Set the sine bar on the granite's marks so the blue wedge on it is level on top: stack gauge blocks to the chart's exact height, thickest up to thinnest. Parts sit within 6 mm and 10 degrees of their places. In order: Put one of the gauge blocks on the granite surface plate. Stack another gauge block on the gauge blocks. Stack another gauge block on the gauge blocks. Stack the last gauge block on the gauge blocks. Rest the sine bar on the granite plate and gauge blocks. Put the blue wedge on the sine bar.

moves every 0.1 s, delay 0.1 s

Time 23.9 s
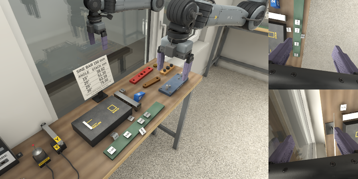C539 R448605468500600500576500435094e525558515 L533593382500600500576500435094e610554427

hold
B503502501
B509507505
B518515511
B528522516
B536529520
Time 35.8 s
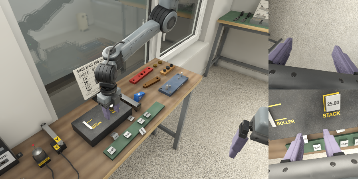C539 R473649376502600498564500577046e526560436 L566593296500600500589500455094e631554357

R504512473
R503509483
R501505492
hold
hold
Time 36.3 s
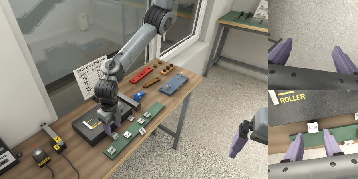C539 R475654365503600497563500577046e522558429 L566592296500600500589500455094e631554357

hold
hold
R500508500e501499496
R501517500
R502522500
R500523500
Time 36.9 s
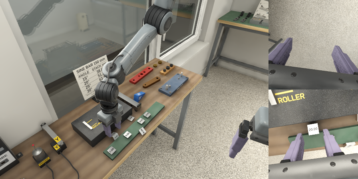C539 R475659365503600497563500577046e520557426 L566592296500600500589500455094e631554357

R500518500
R501511499
R500505500
hold
hold
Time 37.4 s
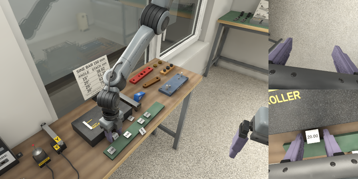C539 R475666365503600497563501577046e518555422 L566593296500600500589500455094e631554357

R501500500500500500460
R501500500500500500460
R500501500500500500460
hold
R500500500
R500499500500500500468
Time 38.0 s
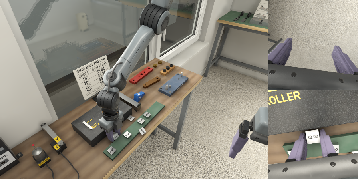C539 R475666365502600497563501577028e518555422 L566592296500600500589500455094e631554357

hold
hold
R500500500
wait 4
R500493500
R500485500
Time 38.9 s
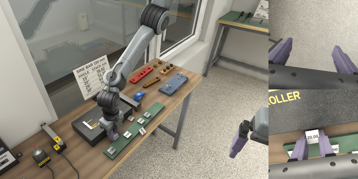C539 R475665365502600497563501577027e518555422 L566592296500600500589500455094e631554357

R500476502
R499468504501500501500
R497461511504500505500
R495459519508500509500
R495465529510501511500
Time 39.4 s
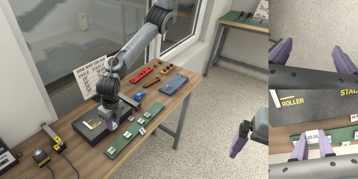C539 R475648368497600501563501577027e524559433 L566592296500600500589500455094e631554357

R494474536510501511500
R493486544511501511500
R492496547511500511500
R493504544509500511500
R495508537508500509500
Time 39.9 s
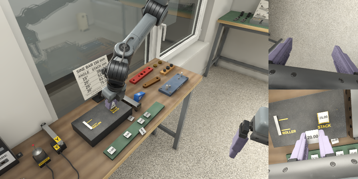C539 R471639390476595520564500577027e521557454 L566593296500600500589500455094e631554357

R496509526505500505500
R497508515502501502500
R499505507
hold
hold
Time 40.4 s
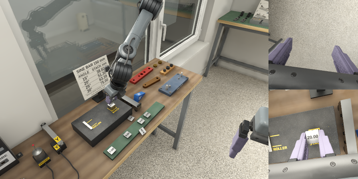C539 R469643401469591526565500576027e516553462 L566593296500600500589500455094e631554357

hold
R500505500
R500510500
R500511499
R500509499
R500506500
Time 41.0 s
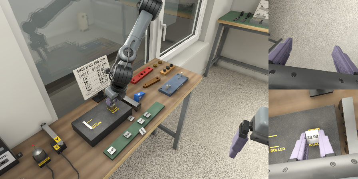C539 R469647401469591526565500576027e515554460 L566593296500600500589500455094e631554357

R501503500500500500519
R500501500
hold
hold
hold
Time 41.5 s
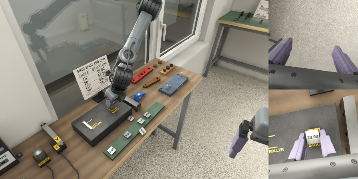C539 R469649401469591526565500576046e515554459 L566593296500600500589500455094e631554357

hold
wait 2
R502494498
R505487496
R510485494499499499500
R516487493497498496500
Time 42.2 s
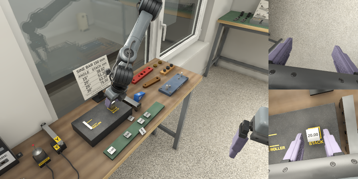C539 R471645399469592526565500576046e516554461 L566592296500600500589500455094e631554357

R524494490494496493500
R532504489492495490500e533508505
R534514490491494488500e536509500
R532522491490494487500e530508495
R525526492491494487500
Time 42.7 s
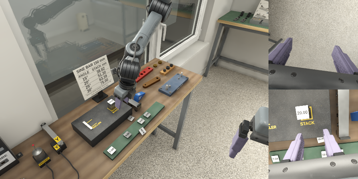C539 R486647394484598511557500582046e532558462 L566593296500600500589500455094e631554357

R520528494492494488500
R513523495494496492500
R507516498497499496500
R502508499499500498500
hold
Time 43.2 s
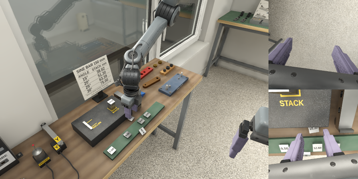C539 R494659392500600500552500586046e535559457 L566592296500600500589500455094e631554357

hold
R500500501
hold
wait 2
R500500501
hold
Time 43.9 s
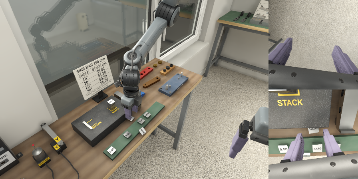C539 R494659392500600500552500586046e535559457 L566592296500600500589500455094e631554357

hold
hold
R500507500
R500514501
R500517501
R500518501
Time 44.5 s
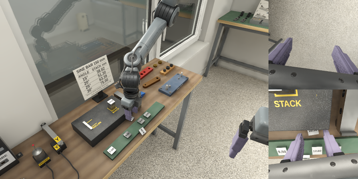C539 R494663392500600500552500586046e533559455 L566592296500600500589500455094e631554357

R500514500
R500509500
R500504500
hold
hold
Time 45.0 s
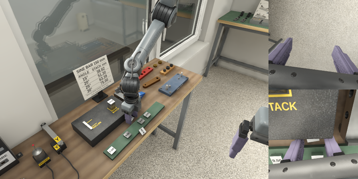C539 R494668393500600500552500585046e531560453 L566593296500600500589500455094e631554357

R500500500500500500460
R500500500500500500460
R500500500500500500460
hold
hold
R500500500500500500460
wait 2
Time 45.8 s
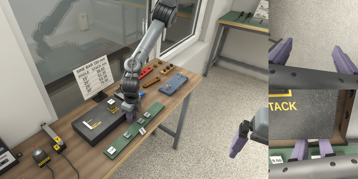C539 R494668393500600500552500585027e531560453 L566593296500600500589500455094e631554357

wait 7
R500492500500501500500
R500483500500503500500
R500472500500509500500
R499463500500513500500e525501508
R495455501500510500500e528502504
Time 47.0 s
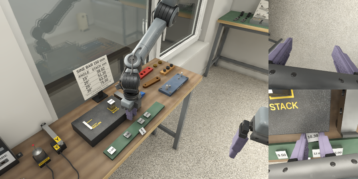C539 R494661392500600500558500582027e535560457 L566593296500600500589500455094e631554357

R491451503e526502498
R483451506
R477456507
R472469509
R469485511
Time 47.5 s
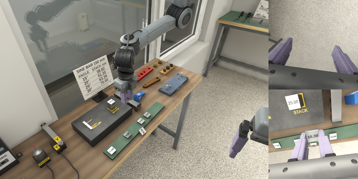C539 R487636395500600499565501576027e549561453 L566593296500600500589500455094e631554357

R467502511
R468514510
R477517507
R487515504
R496509501
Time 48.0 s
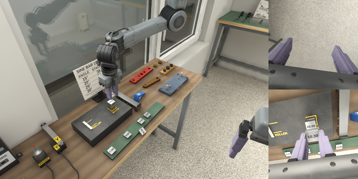C539 R471638400500600500564500576027e538561449 L566592296500600500589500455094e631554357

R499503501
hold
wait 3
R500500499
hold
R500499499
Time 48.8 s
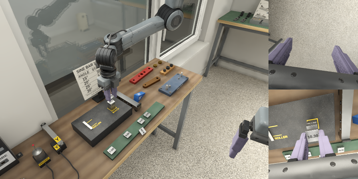C539 R470639400500600500564500576027e537561450 L566593296500600500589500455094e631554357

hold
hold
hold
R501506500
R501511500500501500500
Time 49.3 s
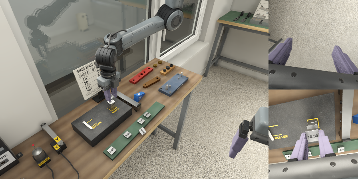C539 R470640400500600500564500576027e537561450 L566592296500600500589500455094e631554357

R500511501
R499509501
R500506500
R500503500500500500519
hold
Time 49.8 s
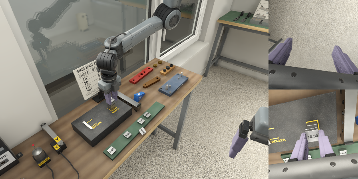C539 R470645400500600500565500576027e534560451 L566592296500600500589500455094e631554357

hold
hold
hold
hold
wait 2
R501494499
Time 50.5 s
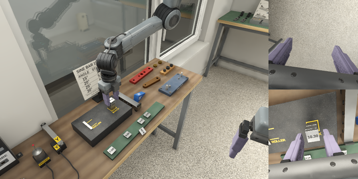C539 R470645400500600500565500576046e534560451 L566593296500600500589500455094e631554357

R502489498
R508489494501500501500
R515491488502500503500
R523494482505501506500
R529498477507502509500
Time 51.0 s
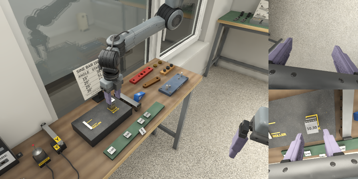C539 R475640396497600502565501576046e537560454 L566593296500600500589500455094e631554357

R534503473507502511500
R537507471508502511500
R538510472509502511500
R537512472508501511500
R536515474508501511500
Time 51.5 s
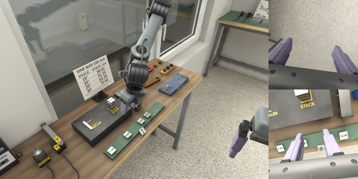C539 R494643381476595518568503573046e522557452 L566592296500600500589500455094e631554357

R535518476509502510500
R529520479508502509500
R523520483506501507500
R514517489503500504500
R509513493
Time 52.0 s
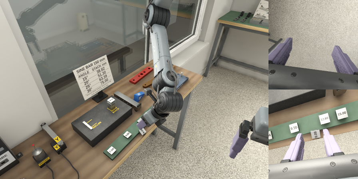C539 R510653370460586532570506572046e522558429 L566592296500600500589500455094e631554357

R504507498500500500500
hold
hold
R499500500
R499502500
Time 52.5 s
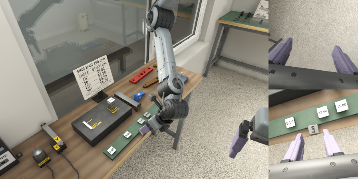C539 R511655369460586532570506572046e523558427 L566593296500600500589500455094e631554357

R497508503
R494514505
R491518507
R491519507500499500500
R494515506
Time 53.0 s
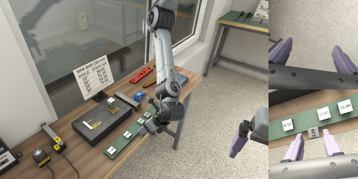C539 R508662372460586532569506572046e524558424 L566593296500600500589500455094e631554357

R496510504500500500500
R497505502
hold
R500500500
R500500500500500500460
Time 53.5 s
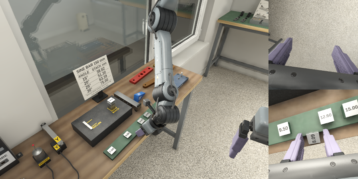C539 R506666373460586532569506572046e525558423 L566593296500600500589500455094e631554357

R500500500500500500460
R500500500500500500460
hold
R500500500500500500460
R500500500500500500472
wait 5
R500492500
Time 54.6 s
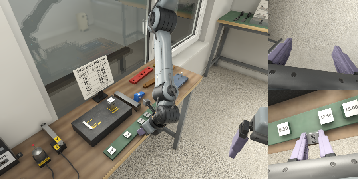C539 R506666373460586532569506572027e525558423 L566593296500600500589500455094e631554357

R498484501500498500500
R493481504499493498500
R489480506498488496500
R488482507497484496500
R489486506497483495500
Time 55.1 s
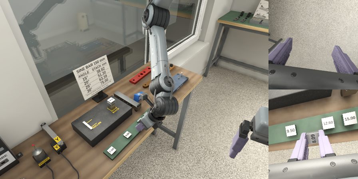C539 R504658374459588526562505579027e518557434 L566592296500600500589500455094e631554357

R489488506498483495500
R488488506498482495500
R489488507498482494500
R488489508499483494500e489491526
R488489508499483495500e490491523
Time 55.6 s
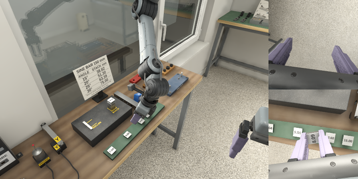C539 R497650378463593507529504596027e507551452 L566593296500600500589500455094e631554357

R489490508499482495500
R488490508500482494500
R487490509501483494500
R488490509501483494500
R488491509501483494500
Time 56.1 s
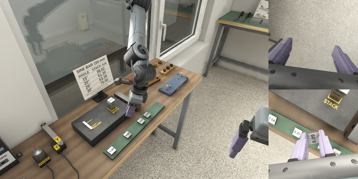C539 R490644383473596496496503600027e500545462 L566592296500600500589500455094e631554357

R487491509501483494500
R487492510502482494500
R487493511503482495500
R487493511503483495500
R487493511503483495500
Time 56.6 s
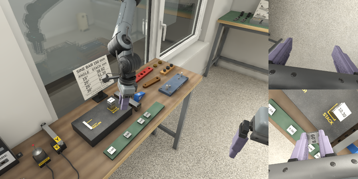C539 R483640388486599493463501593027e491537464 L566593296500600500589500455094e631554357

R487493511503483495500
R487495511503483495500
R486496512504483496500
R484496513504483496500
R484497514504484496500
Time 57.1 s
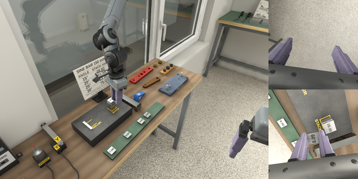C539 R475637395496600496435500576027e484531463 L566593296500600500589500455094e631554357

R484500513503488498500
R487502510502493499500
R493501506
R497500502
hold
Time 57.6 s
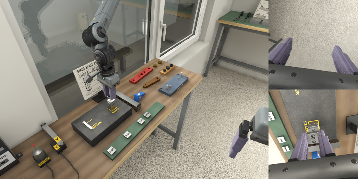C539 R469637400500600500424500565027e482528463 L566593296500600500589500455094e631554357

hold
R501505500
R501511501500499500500
R501512501
R500509500
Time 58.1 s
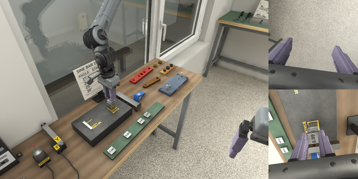C539 R469640400500600500423500564027e483530462 L566593296500600500589500455094e631554357

R500505500
R500503500500500500519
hold
hold
hold
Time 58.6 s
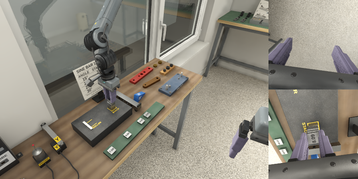C539 R469642400500600500423500564039e483531461 L566593296500600500589500455094e631554357

hold
hold
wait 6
R500493501500501500500
R500486502500503500500
R502484504501508499500
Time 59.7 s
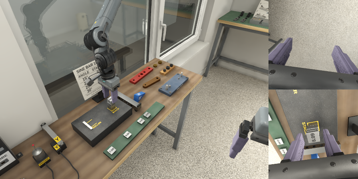C539 R469639401500600500425500566046e483529462 L566592296500600500589500455094e631554357

R505486507502514498496e501497508
R506489509502517498500
R507493510502518498500
R507496510501518498500
R507498511501518498500
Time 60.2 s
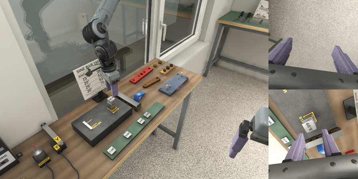C539 R472634405504600502449500586042e483527467 L566592296500600500589500455094e631554357

R508499512501517497500
R508500511501517497500
R507501512501518498500
R507503512501518498500
R507504511500517497500
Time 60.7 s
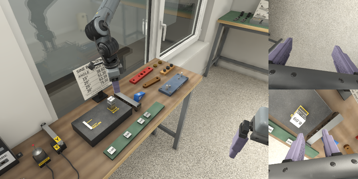C539 R476634411508600502477500597042e485527471 L566593296500600500589500455094e631554357

R507504510500517497500
R507505510500518498500
R507506509500518498500e510504511
R507507510500517497500
R507507509500517497500
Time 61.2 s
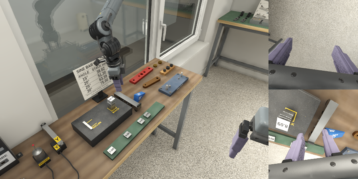C539 R480637418514599498514500599042e489528478 L566593296500600500589500455094e631554357

R506508508500518498500
R506509508499518498500
R505510508499517498500
R504510507499517498500
R504511505498518498500
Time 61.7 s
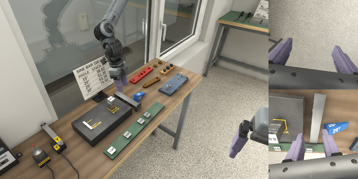C539 R483641422516598492544500590042e494529482 L566592296500600500589500455094e631554357

R504512505499517498500
R503513504499513499500
R502513502499508499500
R502508502
R500502501500501500500
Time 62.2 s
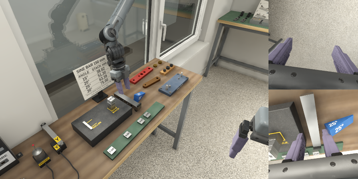C539 R485648424517598486564500577042e500533484 L566593296500600500589500455094e631554357

hold
R500500500
R500501499
R501507498
R503515498
R505522497
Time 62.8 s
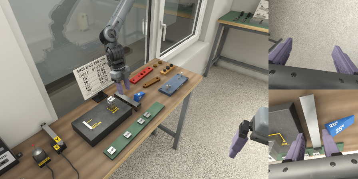C539 R485650424517598486564500577042e501535483 L566593296500600500589500455094e631554357

R504526496
R504524496
R504519497
R502513499
R501507499
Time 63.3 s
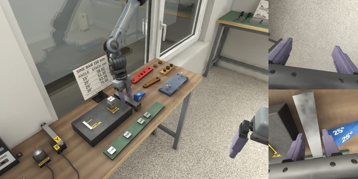C539 R487662422517598486564500577042e503541476 L566592296500600500589500455094e631554357

R500503499
R500501500
hold
R500500501500501500460
R500500500500501500460
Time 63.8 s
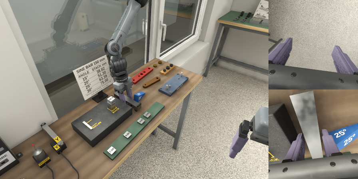C539 R487664422517598486564500577042e504542475 L566593296500600500589500455094e631554357

R500500500500500500460
hold
hold
R500500500500500500466
hold
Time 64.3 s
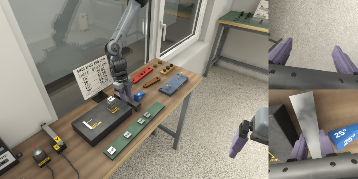C539 R487664422517598486565500576030e504542475 L566593296500600500589500455094e631554357

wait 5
R500493500
R500486500
R498475499
R495464497500502501500e497486518
R494462496501507502500e500487518
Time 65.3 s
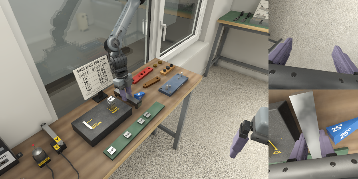C539 R487655421516598487566500575030e503538481 L566592296500600500589500455094e631554357

R494465495502513502500e501489515
R494470494503517502500e502493511
R492474493503518503500e502497507
R491476492504518503500e502499503
R491477492504518502500e501501499
